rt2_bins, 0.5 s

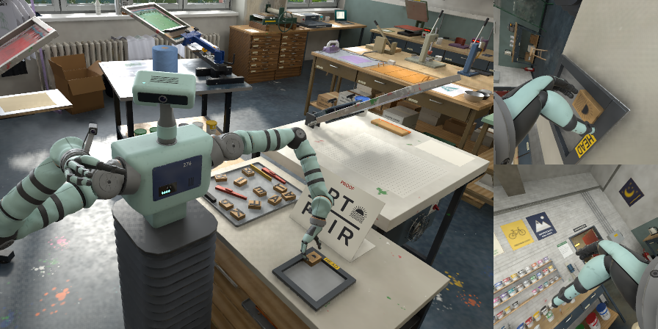R 396 -346 677, 88 48 3, 44 -82 35, 81, tips 13 -10 103, 18 89 104, 3 90 105. L 364 445 48, 33 19 -93, -1 98 20, 66, tips 12 0 105, 18 -78 105, 4 -78 105. Base. Camera 1043 -560 1083, -65 58 -49, 63 77 9

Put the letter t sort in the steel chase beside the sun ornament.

0 128 128 128 128 128 128 0 128 128 128 128 128 128 128 128 128 76 128 147 113 128 167 31 128 129 128 127 125 128 128 126 128 128 128 128
